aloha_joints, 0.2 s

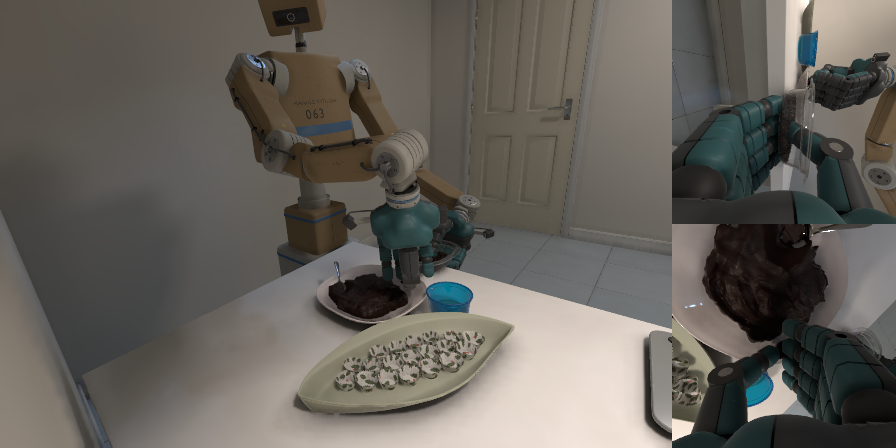R joints 48 24 50 37 -104 -128, 621 -296 64, -12 26 -96, -61 74 27, 3, tips 0 -21 180, 43 8 184, 14 8 184, -14 8 184, -43 8 184. L joints 34 0 37 87 -72 70, 563 -85 6, 10 -97 -21, 3 -20 98, 0, tips 0 12 180, 43 -10 184, 14 -10 184, -14 -10 184, -43 -10 184. Torso joints 520. Camera 971 -838 403, -67 66 -33, 72 69 -8
[0.585, -0.007, 0.638, 1.514, -1.256, 1.220, 0.00, 0.000, 0.012, 0.180, 0.043, -0.010, 0.184, 0.014, -0.010, 0.184, -0.014, -0.010, 0.184, -0.043, -0.010, 0.184, 0.830, 0.411, 0.869, 0.642, -1.813, -2.229, 0.02, 0.000, -0.021, 0.180, 0.043, 0.008, 0.184, 0.014, 0.008, 0.184, -0.014, 0.008, 0.184, -0.043, 0.008, 0.184, 0.520]

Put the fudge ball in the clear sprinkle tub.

[0.586, -0.007, 0.635, 1.517, -1.256, 1.218, 0.00, 0.000, 0.000, 0.175, 0.043, -0.004, 0.182, 0.014, -0.004, 0.182, -0.014, -0.004, 0.182, -0.043, -0.004, 0.182, 0.836, 0.420, 0.892, 0.653, -1.843, -2.216, 0.00, 0.000, -0.019, 0.180, 0.043, 0.007, 0.184, 0.014, 0.008, 0.184, -0.014, 0.007, 0.184, -0.043, 0.007, 0.184, 0.520]
